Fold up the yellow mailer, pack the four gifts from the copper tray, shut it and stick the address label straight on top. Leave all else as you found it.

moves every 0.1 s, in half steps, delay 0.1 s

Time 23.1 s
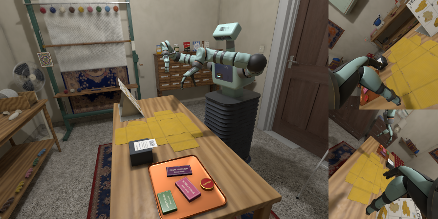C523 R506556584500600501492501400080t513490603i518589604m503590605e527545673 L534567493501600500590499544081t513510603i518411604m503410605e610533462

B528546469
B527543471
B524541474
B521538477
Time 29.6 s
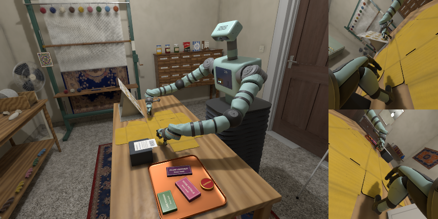C523 R466636544497594466491466406031t513509591i513570592m505536563e533596609 L489636457480594528554534423031t513491591i513430591m505463562e580593428

R503500501
R505500502
R508500503
hold
hold
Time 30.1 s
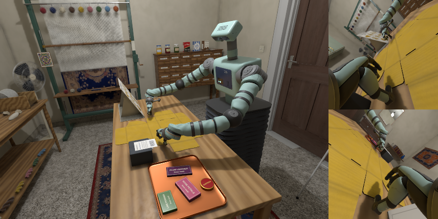C523 R467636544497594466491466406031t513509591i513570592m505536563e534596610 L489636457480594528554534423031t513491591i513430591m505463562e580593428

hold
R502504499
R502508499 L502506499
R503510501 L502512499
R503510501 L503512501
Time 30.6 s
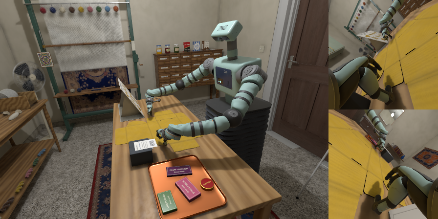C523 R467637544497594466492466406031t513509591i513570592m505536563e534597610 L489637457480594528554534423031t513491591i513430591m505463562e580593428

R502512499 L503512501
R502512499 L502512499
R503512501 L502510499
R503512501 L501510502
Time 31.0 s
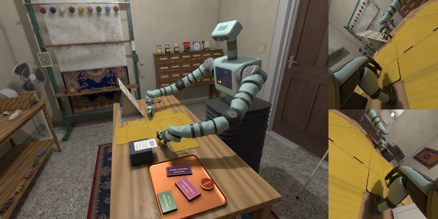C523 R467640544497594466491466406031t513509591i513570592m505536563e534597609 L489640457480594528554534423031t513491591i513430591m505463562e579594430

R502512499 L501512502
R503500501 L503500501
R500500500 L500500500
hold
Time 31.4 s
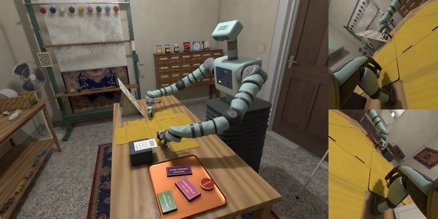C523 R467640544497594466492466406031t512509591i513570592m505536563e534598608 L489640457480594528554534423031t513490591i513430591m505463562e579594430

hold
hold
Lt500501500
hold
R501502497 L503502503
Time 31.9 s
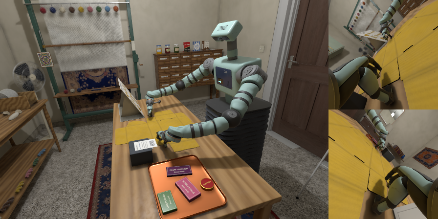C523 R467640544497594466491466406031t513509591i513570592m505536563e534598608 L489640457480594528554534423031t513491591i513430591m505463562e579594430

R499502496 L502504506
R500502494500502500500 L501504508
R502502488 L499504513
R504502488 L497504514
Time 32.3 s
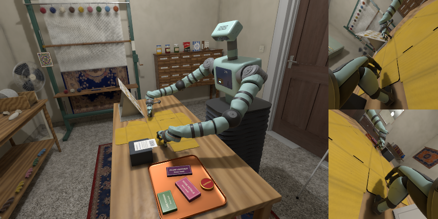C523 R467640543497594466491466406031t513509591i513570592m505536563e534597607 L489640458480594528554534423032t512491591i513430591m505463562e579595430

R506502489 L497504514t501500500
R505496491 L498498512
R503490492 L499492509
R501486493496500500500t502502500 L499486507503500501500t502497500
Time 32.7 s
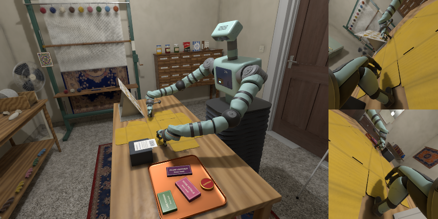C523 R467640542497594467491466406033t511507592i513570592m505536563e534598607 L489640459481594528554534423034t511494591i513430591m505463562e579595430

R504482494494500500500t503503499 L501482508505500502500
R506478493490500502500 L502478510509500507500t503495499
R505472491484500502500t504504499 L500472511513500510500t503495498
R507470486479500502500t504505498 L498470516517500510500t503494498
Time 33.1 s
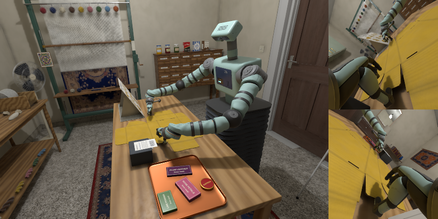C523 R467635541496592462491461408034t511507592i513570592m505536563e534597609 L489635460478592531552538424034t511494592i513430591m505463562e580594429

R509472479478500500500 L496470523520500511500
R511474470476500499500 L494472533521500515500t504495498
R513480467475500502500t504504499 L491480536521500515500
R502496499486500502500t505502499 L499498503511500506500
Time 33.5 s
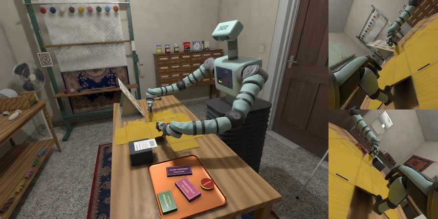C523 R469626538495585448492448415029t511511590i513570592m505536563e536599609 L488626463470585543548553430029t511489590i513430591m505463562e582596429

R486514540501500497500 L508516462499500498500t504501500
R483532550514500497500t503498500 L513532452490500491500
R492548540522500500500t498497501 L515546462482500488500t499504501
R500554522524500501500 L509552479480498487500t498504501
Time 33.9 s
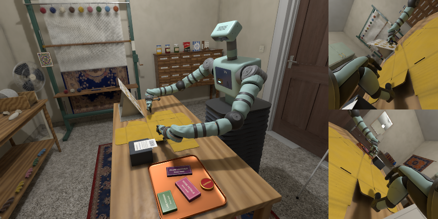C523 R466631545496587451492451413028t516512590i513570592m505536563e536599610 L489631457473587541549549428028t515488590i513430591m505463562e582596428

R500550506523502499500 L502550495480498487500
R500532500516502498500t499499500 L500532500485500491500
R500512500 L501512502t499500500
hold
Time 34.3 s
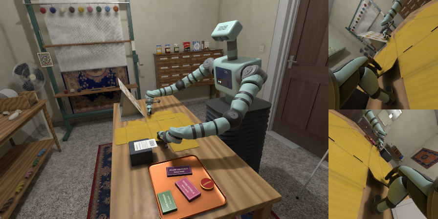C523 R466639546497593464491464407031t513509591i513570592m505536563e535598608 L490639455480593530553536423032t513491591i513430591m505463562e580595430

hold
hold
L502502499
R503502490 L499502509
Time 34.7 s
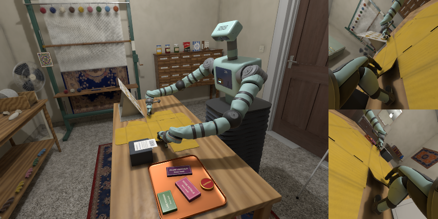C523 R466639547497593464491464407031t513509591i513570592m505536563e535598608 L490639455480593529553536423031t513491591i513430591m505463562e580595430

R508502471 L493502526e489492504
R512502461 L490502539
R513500458 L489500543503500501500
R513490462494500502500 L490488541506500504500
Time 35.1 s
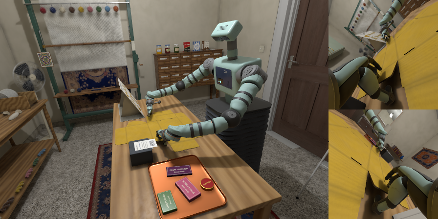C523 R467639540497593464490464407031t513509591i513570592m505536563e535598606 L488639461480593530553536423031t513491591i513430591m505463562e579595431

R511468470487500501500 L494466533509500507500
R513452469481500501500e498496505 L496452532515500511500
R515448457477500503500 L492448544519498514500
R517456446477504503500 L486456555519494514500
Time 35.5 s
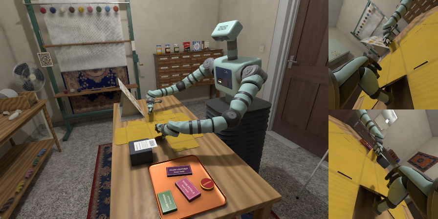C523 R470631532495589455491455411031t513509591i513570592m505536563e535599606 L486631469474589538551546427032t512491591i513430591m505463562e579596431

R519472434479512502500 L481474566516488513500
R520496427484518502500 L479496571513484510500t501500500
R519522430488520503500 L481522570509480507500e495524530
R517540441490518502500 L485542560507482508500
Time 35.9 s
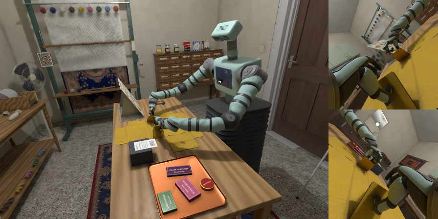C523 R473627517489582444484443420031t513509591i513570592m505536563e538604603 L481627484463582544553557438032t512491591i513430591m505463562e580601435

R512554461492512501500 L490554541505490507500
R508548477494506502500 L495548524504494505500
R504526490 L498526512
R502504499500498500500 L501506502499500498500
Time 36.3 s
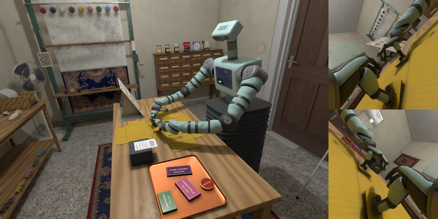C523 R475635509483579441479439424031t511509591i513570592m505536563e543610596 L479635491457579544555561444032t511491591i513430591m505463562e580607444

R495480504504496499500 L498482494497504497500
R493452514506496498500 L502454484497504497500t503500500
R494434528506494500500 L511434474496506495500t502500500
R496430543510490498500 L519430462493510492500t501500500
